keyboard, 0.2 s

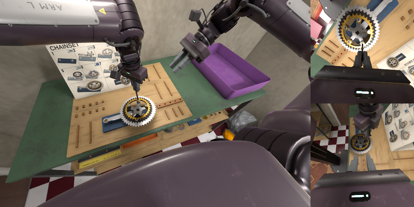R 78 265 357, -67 71 -24, -33 0 94, 24. L -89 363 335, 0 100 0, -86 0 51, 5. Base. Camera 1389, 0 83 56, 100 0 0

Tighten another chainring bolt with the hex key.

L> x5
